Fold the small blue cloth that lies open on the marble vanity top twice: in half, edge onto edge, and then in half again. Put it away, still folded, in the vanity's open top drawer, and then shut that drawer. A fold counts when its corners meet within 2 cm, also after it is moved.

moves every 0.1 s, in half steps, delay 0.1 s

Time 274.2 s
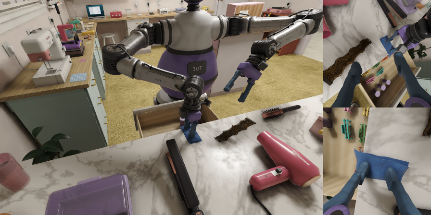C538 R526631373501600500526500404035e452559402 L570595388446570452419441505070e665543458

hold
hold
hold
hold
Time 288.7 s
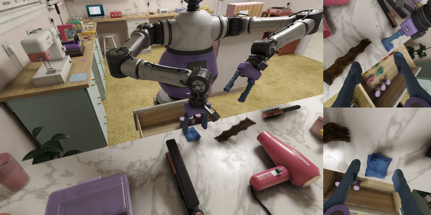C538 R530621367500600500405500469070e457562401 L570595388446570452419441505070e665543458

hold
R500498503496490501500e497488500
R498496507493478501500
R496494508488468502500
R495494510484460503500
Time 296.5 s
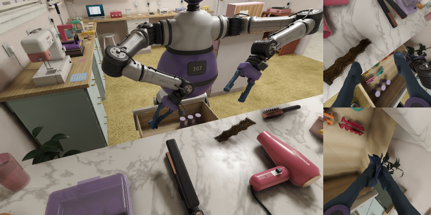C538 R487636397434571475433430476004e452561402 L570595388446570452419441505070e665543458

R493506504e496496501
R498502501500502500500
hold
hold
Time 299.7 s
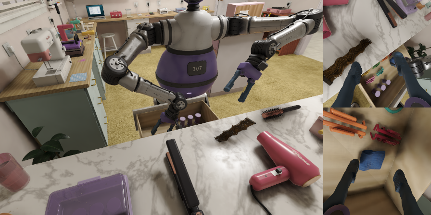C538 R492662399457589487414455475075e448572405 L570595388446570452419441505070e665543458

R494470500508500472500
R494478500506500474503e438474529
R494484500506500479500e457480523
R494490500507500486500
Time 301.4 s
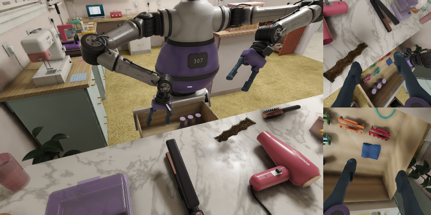C538 R490640399480598493406479472085e430553414 L570581388446570452419441505070e665530459

R500456500e500456500 L500456500e500456500
R500458500e500458500 L500458500e500456500
R500458500e500458500 L500460500e500458500
R500460500e500458500 L500460500e500460500
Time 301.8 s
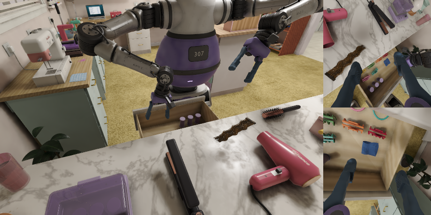C538 R490631399480598493406479472085e430543414 L570571388446570452419441505070e665520459

R500458500e500458500 L500458500e500458500
R500458500e500458500 L500458500e500458500
R500464500e502462499 L500464500e500462500
R500478500e503470497 L500478500e499470498
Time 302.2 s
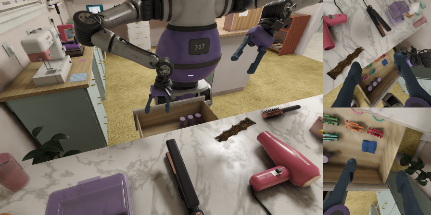C538 R490622399480598493406479472085e430534414 L570562388446570452419441505070e665511459

Re502484499 Le499484498
R500498500 L500498500
hold
hold
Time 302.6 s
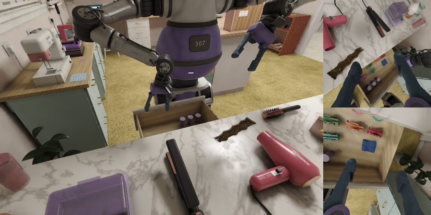C538 R490620399480598493406479472085e430530413 L570561388446570452419441505070e665507458

hold
R496504519500500497491
R491510539499500493473
R485516563498500491500
R481520576498500488469
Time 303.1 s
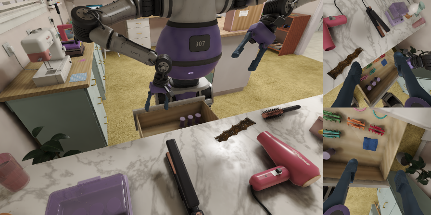C538 R489621403483598493406482472071e427530415 L570560388446570452419441505070e665507459

R479522586498498488500
R480522588497498487477e458512543
R480522591498500486500e462510545
R480524591498500486474e460514549
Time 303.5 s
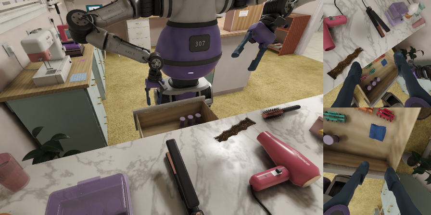C538 R485626421492599491405489472026e418534424 L570560388446570452419441505070e665507459

R481530586497500487500e458528559
R484540577496500485500
R486562551491500489500
R494580524489498493500
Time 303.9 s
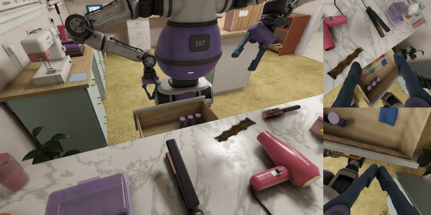C538 R480633440502599489404499472000e410539436 L570560388446570452419441505070e665507459

R500582506488498495500
R502572496486500496500e523544491
R504552483487500498500
R508532472490500498500
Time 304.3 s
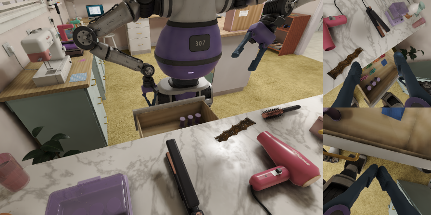C538 R480650442506598479404500472000e414549436 L570560388446570452419441505070e665507459

R510516465492500496500
R511506460493500498500
R514502452490500498500
R515500446490500498500
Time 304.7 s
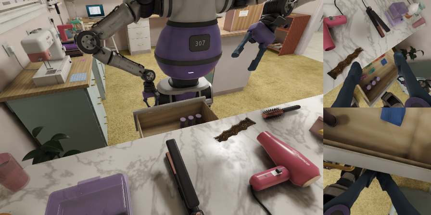C538 R482654434508596472404500472000e417552434 L570560388446570452419441505070e665507459

R518500440489500496500e511498485
R520498431485500494500e514500483
R522496424483500496500e514502483
R522496424486502496500e516502484
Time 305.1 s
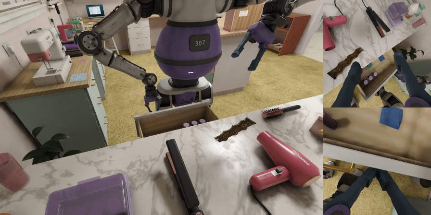C538 R485655423511593465404501471000e419552431 L570560388446570452419441505070e665507459

R522496424486500496500e517500483
R522498424486500496500e519502482
R522498424486500496500e520506483
R521498425486500496500e518504485
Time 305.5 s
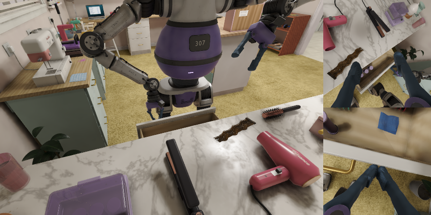C538 R490654407514588455404500472000e422553428 L570560388446570452419441505070e665507459

R520496428486500496500
R520498431486500496500
R518498443487500498500
R514498457490500498500
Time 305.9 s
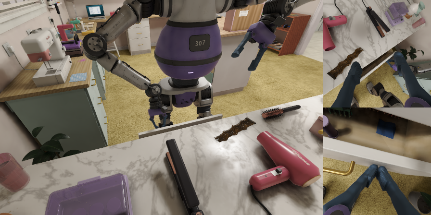C538 R495654391516583446404500471000e427554425 L570560388446570452419441505070e665507459

R510500465
R510500465499500498500e514496486
R510500465499500498500e516496484
R510500465e515498487
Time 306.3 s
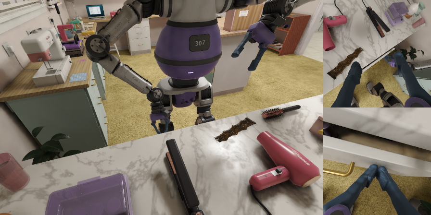C538 R497654383517580443404500471000e430555423 L570560388446570452419441505070e665507459

R508500467497502500500e515500490
R508498467
R508500467497500500500
R508500469
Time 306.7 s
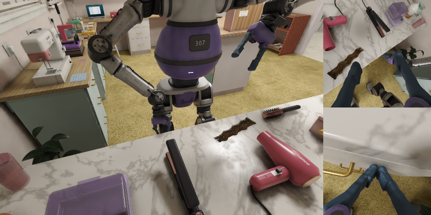C538 R500654376517579441404500472000e433555420 L570560388446570452419441505070e665507458

R504500486
hold
hold
hold
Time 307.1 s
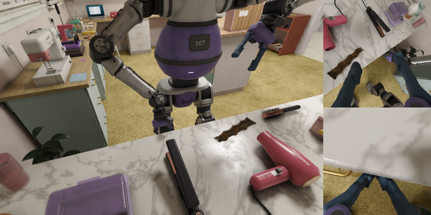C538 R501654371518579441404500472000e435555419 L570560388446570452419441505070e665507458

R496494514499500498510
R492486531499500498523
R488476544500500500500
R486468551500500500540e468482514
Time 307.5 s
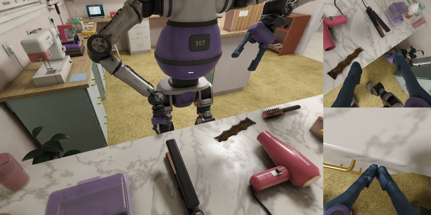C538 R500651376518578440404501472006e432555421 L570560388446570452419441505070e665507458

R484462553500500500528e465476514
R484452550500500500531
R485444547
R486438546500500500533
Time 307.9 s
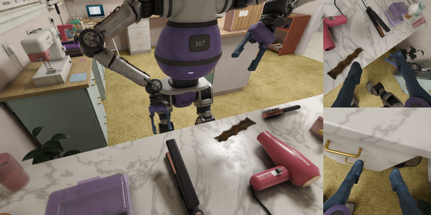C538 R496642387518578441404501472069e424550424 L570560388446570452419441505070e665507459

R488438542
R490444537500500500515
R492458528e482476513
R494472518
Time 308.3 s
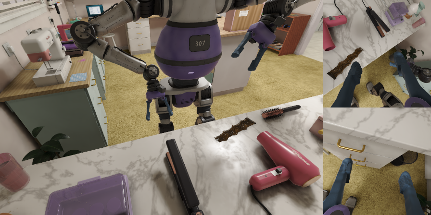C538 R493628397518578441404501472100e415542430 L570560388446570452419441505070e665507459

R499486508
hold
hold
hold
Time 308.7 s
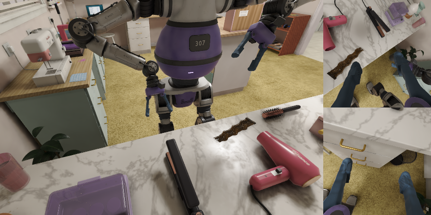C538 R493626398518578440404501472100e414541431 L570560388446570452419441505070e665507458

hold
hold
hold
hold
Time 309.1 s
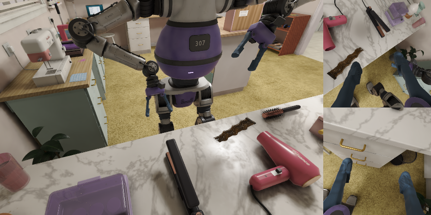C538 R493626398518578440404501472100e414542431 L570560388446570452419441505070e665507458

hold
hold
hold
hold
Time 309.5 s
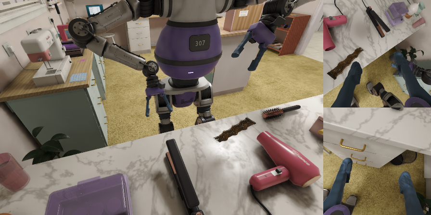C538 R493626398518578440404501472100e414542431 L570560388446570452419441505070e665507458

done
